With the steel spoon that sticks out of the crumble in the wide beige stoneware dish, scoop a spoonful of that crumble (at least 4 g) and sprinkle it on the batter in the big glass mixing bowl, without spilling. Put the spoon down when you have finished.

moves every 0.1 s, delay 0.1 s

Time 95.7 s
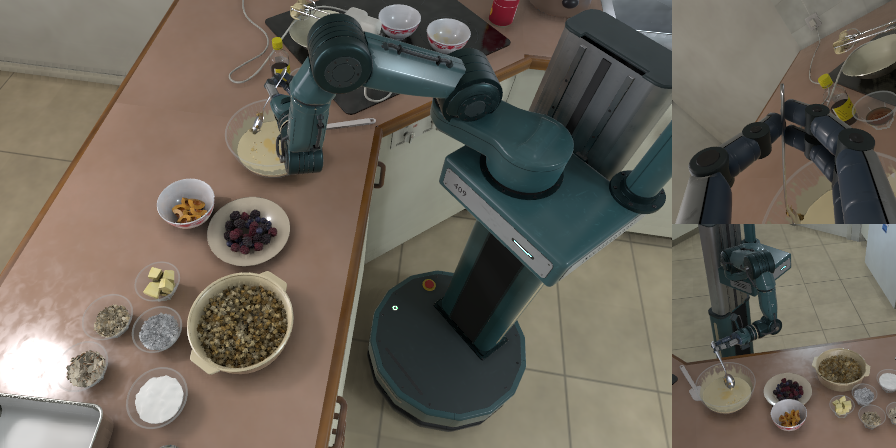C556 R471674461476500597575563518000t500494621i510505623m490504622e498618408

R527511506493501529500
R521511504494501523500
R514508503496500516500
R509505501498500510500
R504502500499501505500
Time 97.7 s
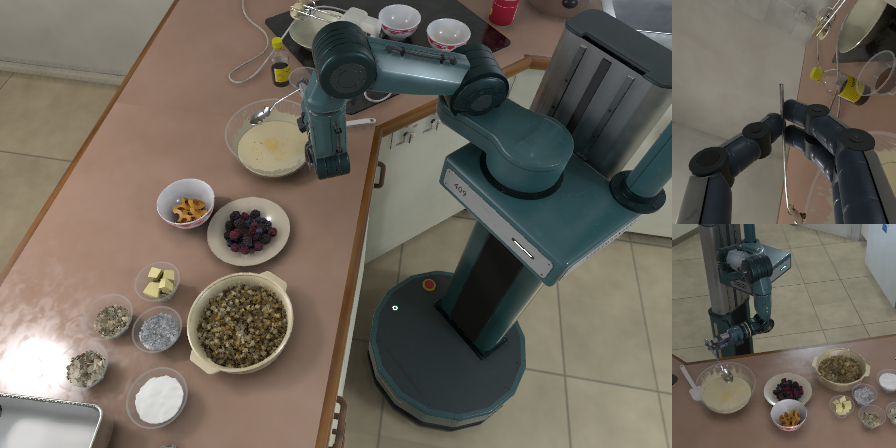C556 R481680464477500597545589510000t500494621i510505623m490504622e499622410

hold
hold
hold
hold
hold
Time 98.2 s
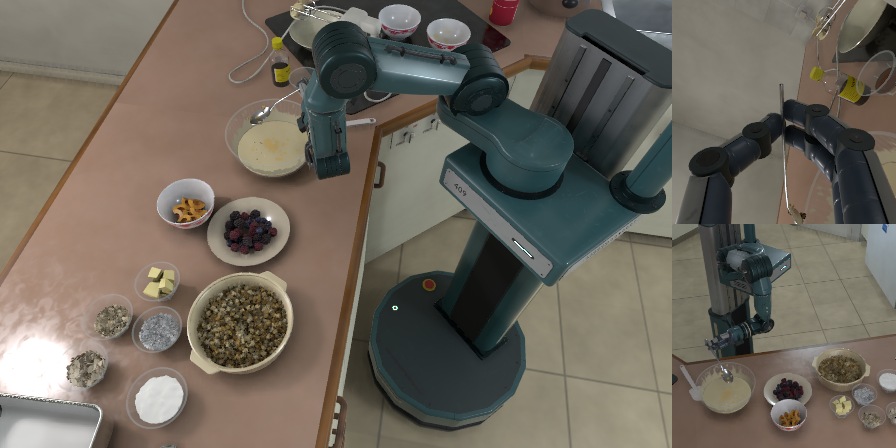C556 R481680464477500597545589510000t500494621i510505623m490504622e499622410

hold
hold
hold
hold
Rm500480489
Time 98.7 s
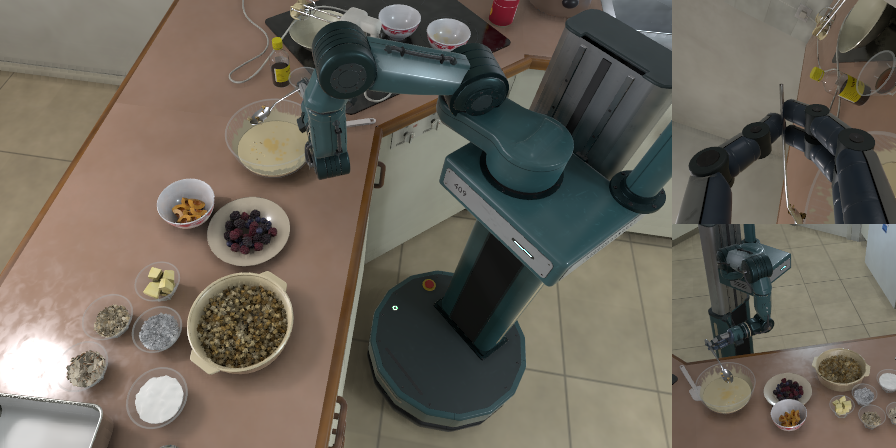C556 R481680464477500597545589510000t500494621i510505623m490504622e499622410

hold
hold
hold
hold
hold
